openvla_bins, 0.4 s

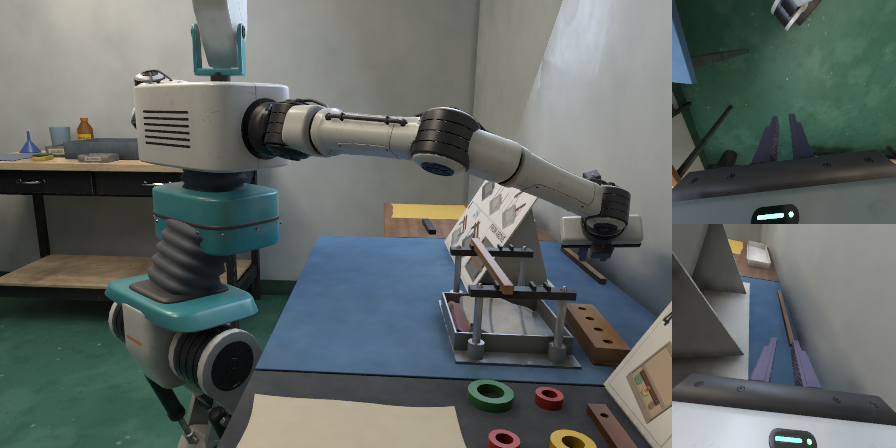R 525 62 1051, 34 34 88, 93 -3 -36, 27. L -278 -99 1530, -5 89 45, -98 3 -17, 19. Base. Camera 1180, 0 -97 -23

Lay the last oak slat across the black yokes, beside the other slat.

160 146 169 127 138 127 54 128 128 128 128 128 128 38 128 128 128
